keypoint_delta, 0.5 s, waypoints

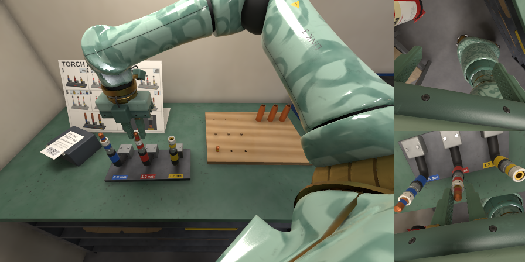R -164 312 313, 0 100 0, 100 0 1, 21. L -408 212 -47, 0 100 0, 77 0 64, 110. Base. Head -40 44. Camera 510, 0 69 72, 100 0 0

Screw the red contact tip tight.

R499500500522500464479500535 L500500500 B500500500
